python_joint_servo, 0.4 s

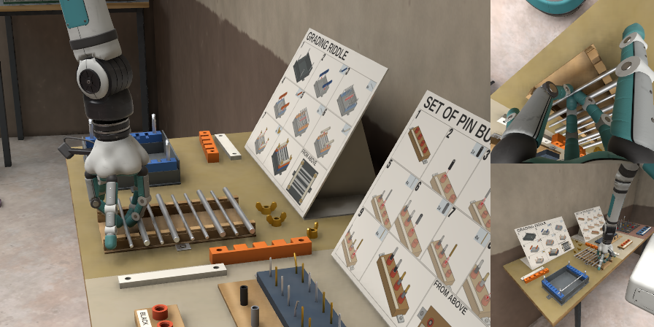R joints 38 52 114 12 11 -43, 423 -274 30, 7 -1 -100, 99 -12 7, 5, tips 0 -11 146, 103 -34 137, 7 7 146, -7 7 146, -104 -34 137. Torso joints 861. Base. Camera 145 -1547 578, 34 88 -33, 93 -37 -1
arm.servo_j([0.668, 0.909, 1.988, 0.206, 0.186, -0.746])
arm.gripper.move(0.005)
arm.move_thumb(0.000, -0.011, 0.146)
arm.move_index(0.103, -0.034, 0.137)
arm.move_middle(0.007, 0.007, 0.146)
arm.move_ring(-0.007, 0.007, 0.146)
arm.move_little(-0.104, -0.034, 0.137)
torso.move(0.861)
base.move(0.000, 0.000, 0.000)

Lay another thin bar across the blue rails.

arm.servo_j([0.662, 0.774, 2.051, 0.148, 0.257, -0.681])
arm.gripper.move(0.000)
arm.move_thumb(0.000, -0.006, 0.144)
arm.move_index(0.098, -0.031, 0.141)
arm.move_middle(0.003, 0.003, 0.143)
arm.move_ring(-0.004, 0.005, 0.144)
arm.move_little(-0.097, -0.032, 0.142)
